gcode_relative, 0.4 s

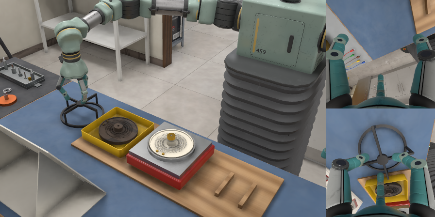R 515 -555 85, 0 0 -100, -69 72 0, 58, tips 0 -37 147, 32 18 147, -32 18 147. L 528 367 239, 0 0 -100, 0 -100 0, 142, tips 0 82 147, 71 -41 147, -71 -41 147. Base. Camera 1244 338 779, -68 -48 -56, -57 82 0

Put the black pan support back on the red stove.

T1 G91 G1 X0.5 Y-0.2 Z-19.1 A0.0 B0.0 C0.0 S56.7
T1 M100 (thumb) 0.0 1.4 0.1
T1 M100 (index) -1.9 -0.4 -0.1
T1 M100 (middle) 2.1 -0.8 0.1
